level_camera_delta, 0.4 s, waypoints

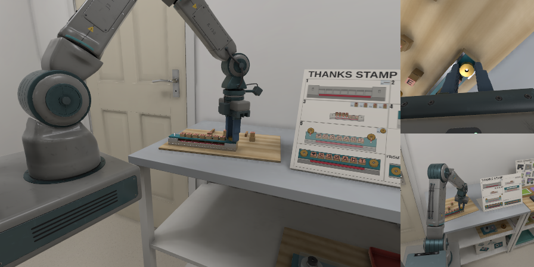R 105 222 743, 0 100 1, 45 1 -89, 26. Base. Camera 276, 0 27 96, 100 0 0

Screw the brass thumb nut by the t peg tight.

R500500501500577501492 B500500500
